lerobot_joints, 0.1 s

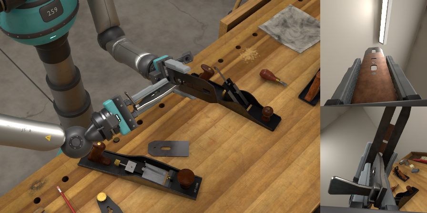R joints 82 42 -101 85 27 42 -82, 498 29 401, 18 98 13, 75 -5 -66, 12. L joints 10 -3 -11 105 -19 8 -70, 535 67 416, 81 -20 55, -53 13 84, 52. Torso joints 422. Camera 927 -350 1080, -46 39 -79, 68 73 -4
{"right_j1.pos": 82.5, "right_j2.pos": 41.8, "right_j3.pos": -100.7, "right_j4.pos": 84.7, "right_j5.pos": 27.0, "right_j6.pos": 42.5, "right_j7.pos": -82.3, "right_grip.pos": 15, "left_j1.pos": 10.1, "left_j2.pos": -2.7, "left_j3.pos": -10.7, "left_j4.pos": 104.8, "left_j5.pos": -18.9, "left_j6.pos": 8.3, "left_j7.pos": -70.3, "left_grip.pos": 65, "t1.pos": 422.2}

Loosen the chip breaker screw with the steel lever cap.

{"right_j1.pos": 83.3, "right_j2.pos": 41.2, "right_j3.pos": -102.1, "right_j4.pos": 84.5, "right_j5.pos": 28.6, "right_j6.pos": 42.6, "right_j7.pos": -83.5, "right_grip.pos": 0, "left_j1.pos": 10.1, "left_j2.pos": -2.8, "left_j3.pos": -10.7, "left_j4.pos": 104.8, "left_j5.pos": -18.9, "left_j6.pos": 8.4, "left_j7.pos": -70.3, "left_grip.pos": 52, "t1.pos": 422.8}
